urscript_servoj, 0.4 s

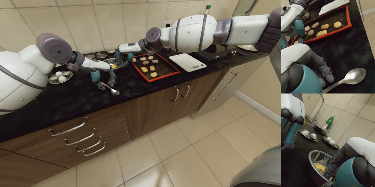R joints -40 125 66 98 142 -23 -53, 823 -152 42, 21 36 -91, 47 78 42, 1, tips 22 46 153, 30 67 154, 6 68 154. L joints 104 36 -62 110 79 -72 4, 691 -31 20, -5 -3 -100, -42 91 -1, 27, tips 21 -35 153, 34 -81 154, 9 -82 154. Torso joints 285. Camera 250 -33 375, 63 -28 -72, -40 -91 0
servoj([-0.6979, 2.1734, 1.1557, 1.7186, 2.4862, -0.4020, -0.9195]) # right
rq_move(252) # right
set_thumb([0.022, 0.046, 0.153]) # right
set_index([0.030, 0.067, 0.154]) # right
set_middle([0.006, 0.068, 0.154]) # right
servoj([1.8232, 0.6203, -1.0805, 1.9150, 1.3868, -1.2604, 0.0640]) # left
rq_move(198) # left
set_thumb([0.021, -0.035, 0.153]) # left
set_index([0.034, -0.081, 0.154]) # left
set_middle([0.009, -0.082, 0.154]) # left
set_torso([0.285])

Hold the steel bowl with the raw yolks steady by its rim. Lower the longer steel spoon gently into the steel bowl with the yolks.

servoj([-0.6966, 2.1735, 1.1554, 1.7192, 2.4859, -0.4016, -0.9184]) # right
rq_move(255) # right
set_thumb([0.022, 0.054, 0.151]) # right
set_index([0.030, 0.062, 0.152]) # right
set_middle([0.006, 0.065, 0.153]) # right
servoj([1.8242, 0.6198, -1.0791, 1.9153, 1.3889, -1.2624, 0.0663]) # left
rq_move(219) # left
set_thumb([0.021, -0.040, 0.153]) # left
set_index([0.034, -0.078, 0.154]) # left
set_middle([0.009, -0.077, 0.154]) # left
